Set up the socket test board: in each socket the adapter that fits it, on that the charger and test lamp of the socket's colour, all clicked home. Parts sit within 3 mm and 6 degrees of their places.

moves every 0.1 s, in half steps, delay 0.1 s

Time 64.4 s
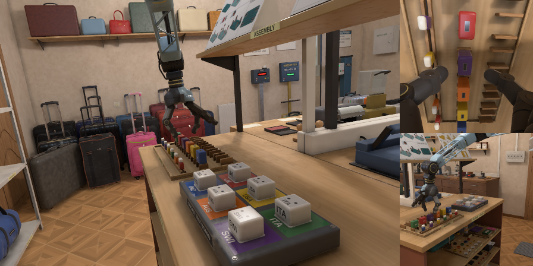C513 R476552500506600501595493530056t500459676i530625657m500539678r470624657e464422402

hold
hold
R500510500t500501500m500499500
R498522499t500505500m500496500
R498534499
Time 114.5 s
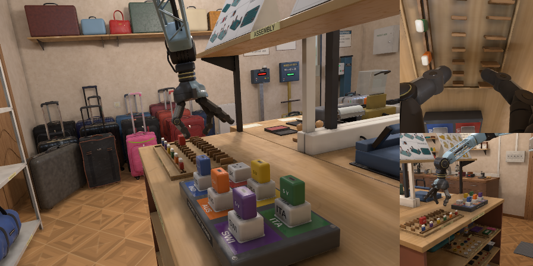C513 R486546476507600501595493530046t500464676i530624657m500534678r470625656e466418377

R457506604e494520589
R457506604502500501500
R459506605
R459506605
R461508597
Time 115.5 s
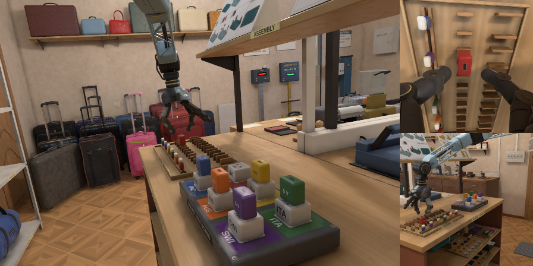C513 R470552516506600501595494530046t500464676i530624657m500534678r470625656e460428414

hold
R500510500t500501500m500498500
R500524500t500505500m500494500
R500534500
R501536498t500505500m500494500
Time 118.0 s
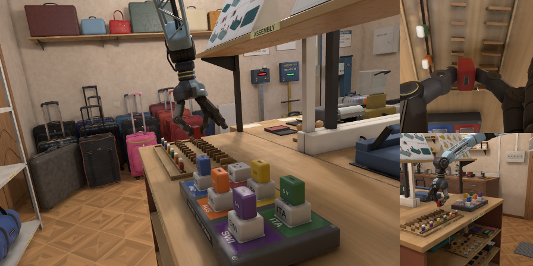C513 R490545467507600502595493530018t500477675i530605672m500518677r470599675e466415369

R544490394e491488411
R544490394
R543490396
R545490397
R545490397e482490424
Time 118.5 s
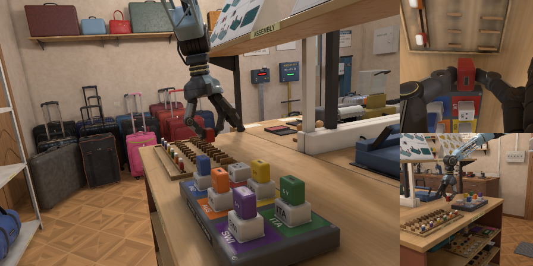C513 R500542442507600502595493530018t500477675i530605672m500518677r470598675e464412351

R543490396
R543490396
R542492398
R541494404e477498439
R536500415
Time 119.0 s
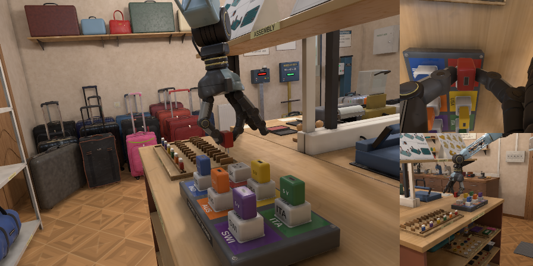C513 R512540416507600502595493530018t500477675i530605672m500518677r470598675e458408332

R524510443
R514514471
R502514492
hold
R500500500
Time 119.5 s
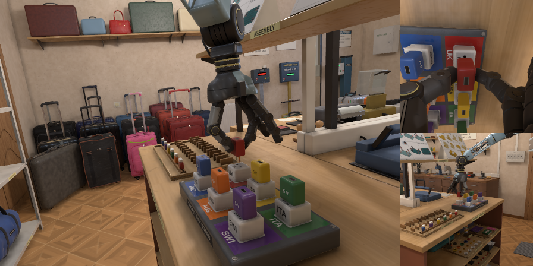C513 R516543405506600502595493530018t500477675i530605672m500518677r470598675e455410325

hold
hold
hold
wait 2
R499500502
hold
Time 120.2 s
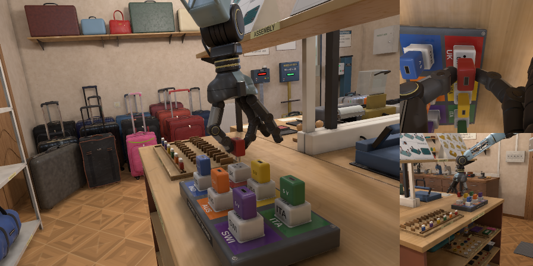C513 R516543405507600502595493530018t500477675i530605672m500518677r470598675e455410325

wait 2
R502502501
R503508499500498500500
R502514501
R500518500
R500520500
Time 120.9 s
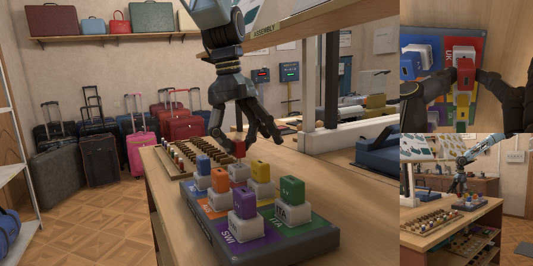C513 R516544405506600502595493531018t500477675i530605673m500518677r470598675e456412326

R498520499
R498520499
R500520500
R500524500
R500526500
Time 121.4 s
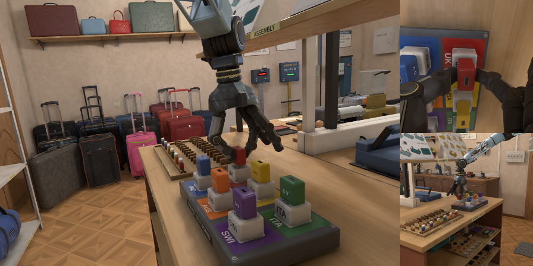C513 R516549405507600502595493531018t500477674i530605673m500518677r470598675e456415327

R500532500
R500532500
R500532500
R500528500
R500518500
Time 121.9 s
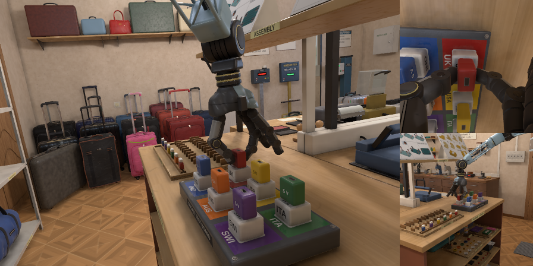C513 R516551405507600502595493531018t500477674i530605673m500519677r470598675e456416327

R500506500
R500500500
R500498500
hold
hold
R500500500t500520492i500502499m500468485
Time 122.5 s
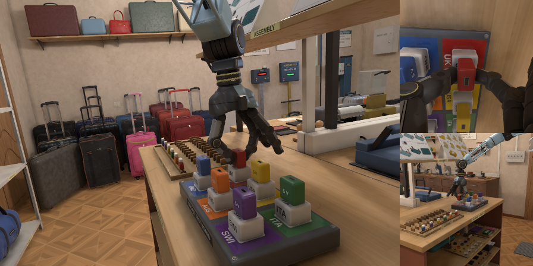C513 R516550405507600502595493531018t500477674i530605672m500518677r470598675e456415327

Rt500501500i500501500m500499500
R500488500t500499500m500500501e496500491
R498474504m500500499e498490495
R490454515t500500499m500499499
R478446536t500500499i500502499m500500499r500502499
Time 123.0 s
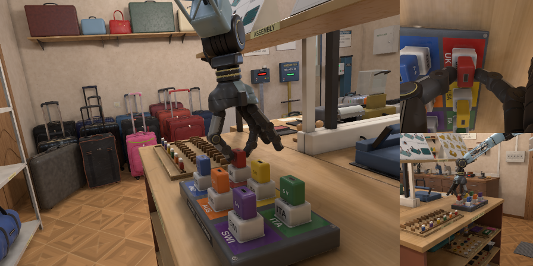C513 R516547405507600502595493531023t500474675i530604673m500521678r470598675e456414326

R462462564t500495499i500503498m500504499r500503498
R448492586500500500500t500494501i500509494m500508500r500514491e517496542
R443510597i500509494r500519488
R442514598i500509494
R440512598t500499501i500506495r500513490
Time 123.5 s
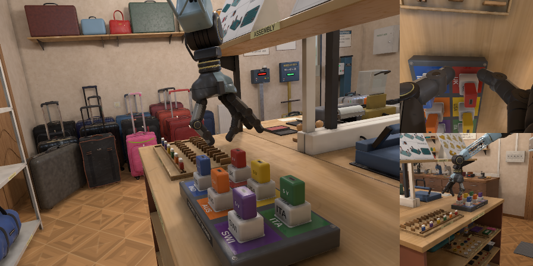C513 R503542427507600502595493531035t500470675i530613667m500528678r470617664e460409338

R440512598501500498500i500506495r500507494e520516563
R440512598i500509493e519518565
R440512598i500508493r500505496
R440512598r500505496
R440512598r500503497
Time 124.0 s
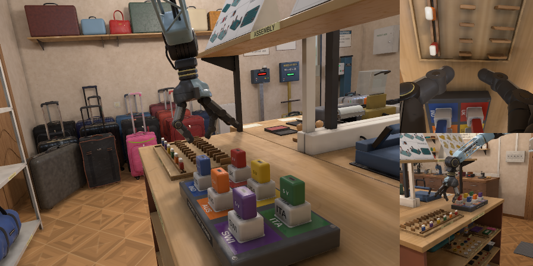C513 R489545450508600502595492531036t500469676i530623659m500529678r470623659e464412352

R440512598501500498500e508528573
R440512598r500501499e506532579
R441512596r500503497e503528580
R442512598e500524585
R442510598e497524588
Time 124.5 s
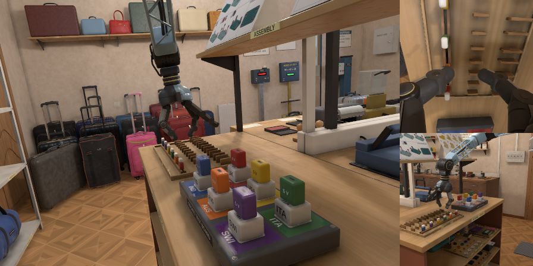C513 R473549478509600502595491530036t500469676i530624657m500529678r470622659e466419378

R441512596501500498500e493522590
R441510596e489522589
R441512596
R444514590
R452516579
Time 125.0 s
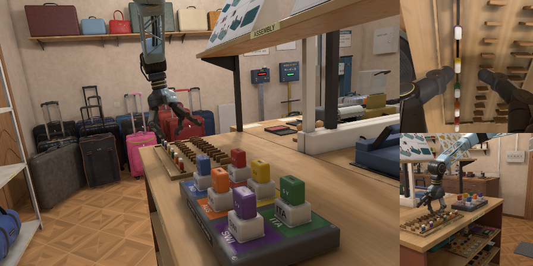C513 R459551501509600502595491530036t500469676i530624657m500529678r470622659e464424398

R467518553e485522553
R481520529e490524524
R496514509503500499500
hold
hold
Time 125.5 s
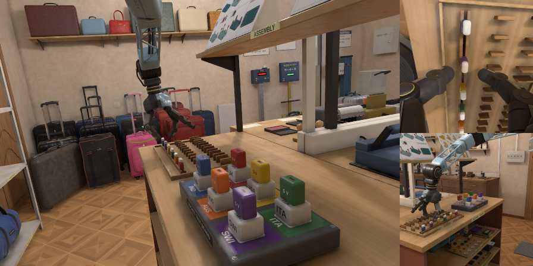C513 R453556511510600503595490530036t500469676i530624657m500529678r470622659e461429410

hold
hold
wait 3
R501512498t500503500m500497500r500503498
R501524498t500505500m500496500
R498536499
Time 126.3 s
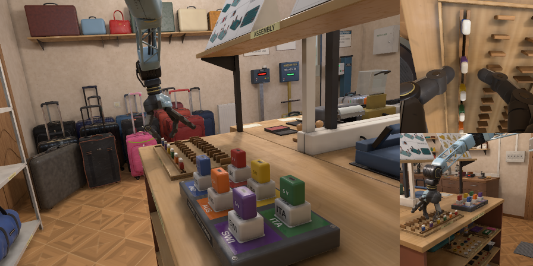C513 R453558511510599503595490530032t500471676i530624657m500527678r470623658e461431410

R500540500t500505500m500496500
R500536500t500505500m500496500
R500524500m500496500
R498514499t500504500m500496500
Rt500504500m500496500
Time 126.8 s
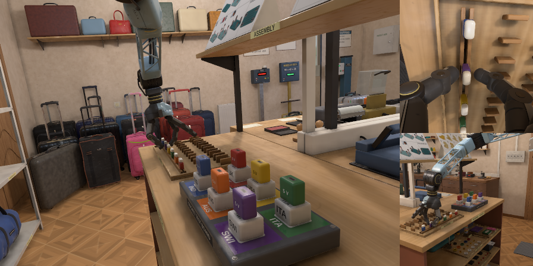C513 R453565511510600503595490530021t500477676i530624657m500522678r470624657e459435412

Rt500504500m500496500
Rt500504500m500496500
Rt500504500m500496500
R500498500t500504500m500496500
R500488500t500504500m500496500
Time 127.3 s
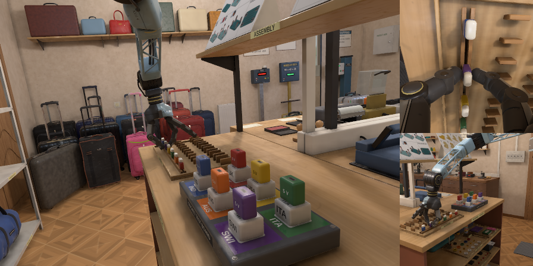C513 R453566511510599503595490530011t500482676i530624657m500516678r470625657e459435412

R501472498t500513494i500497503m500479490r500497503e505484494
R504444493t500527486i500493506m500459475r500493506e511468483
R506424483t500537476i500493506m500447459r500493506e516452468
R516418459i500492506r500492506e521440448
R522430433t500536477i500492506m500447460r500492506e522444428
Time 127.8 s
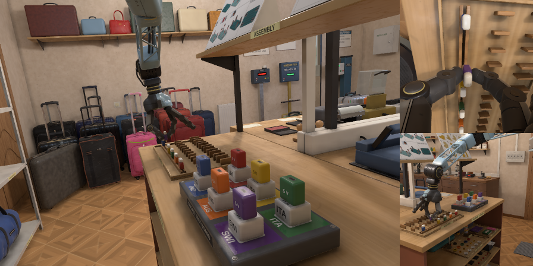C513 R454553508510599503595490530005t500485674i530618662m500514677r470618662e461429408

R533448411t500535478i500492506r500492506e520454414
R536468400i500492505r500492505e517464403
R537482393i500492505r500492505e512468399
R536488393i500492505r500492505e507474405
R537490393i500492505r500492505
